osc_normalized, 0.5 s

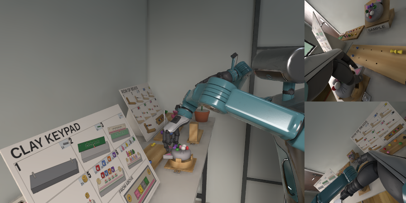R 478 -127 313, 30 95 -12, 86 -32 -39, 96, tips 15 -12 123, 21 106 124, 4 106 125. L 619 31 51, 3 0 -100, -56 -83 -1, 13, tips 15 -27 124, 15 -65 126, 7 -45 64. Camera 451 915 408, 27 -95 -18, -96 -27 0

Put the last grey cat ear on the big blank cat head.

[0.000, 0.000, 0.000, 0.000, 0.000, 0.000, -1.00, 0.000, 0.000, 0.000, 0.000, 0.000, 0.000, 0.000, 0.000, 0.000, -0.050, 0.032, -0.001, 0.000, 0.000, 0.000, 1.00, 0.000, 0.000, 0.000, 0.000, 0.000, 0.000, 0.000, 0.000, 0.000]
